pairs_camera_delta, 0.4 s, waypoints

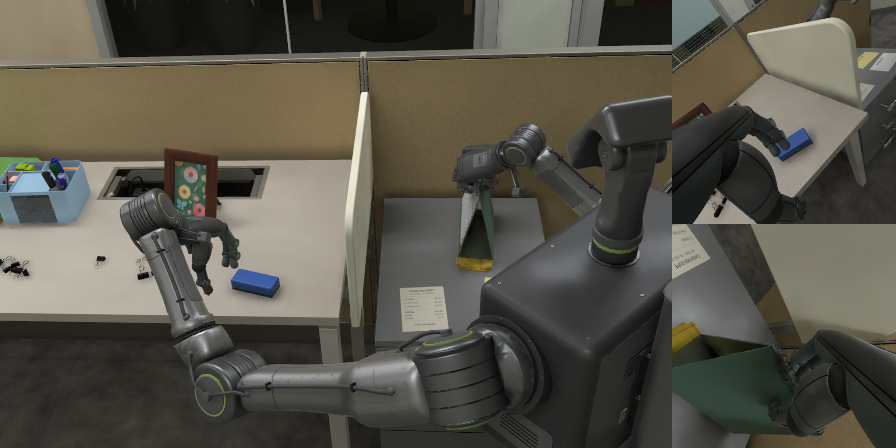R 349 -91 1957, 23 30 93, -97 -1 24, 20, tips 18 35 148, 25 74 149, 5 72 149, -15 68 145, -33 70 130. L -232 98 1568, 14 81 57, -40 57 -72, 66, tips 18 -13 148, 28 -97 149, 8 -97 149, -12 -48 79, -25 -47 71. Camera 1307, -7 -79 -61

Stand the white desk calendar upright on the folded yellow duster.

R: position x=+0 y=+7 z=+5 rotation rx=+0.1 ry=+0.0 rz=+0.0 grip=-15 thumb thumb_x=-2 thumb_y=+16 thumb_z=-4 index index_x=+0 index_y=-9 index_z=-3 middle middle_x=+0 middle_y=-6 middle_z=-2 ring ring_x=-1 ring_y=-1 ring_z=+0 little little_x=+0 little_y=+0 little_z=+0 | L: position x=+0 y=+0 z=+0 thumb thumb_x=+0 thumb_y=+0 thumb_z=+0 index index_x=+0 index_y=+0 index_z=+0 middle middle_x=+0 middle_y=+0 middle_z=+0 ring ring_x=+0 ring_y=+0 ring_z=+0 little little_x=+0 little_y=+0 little_z=-1
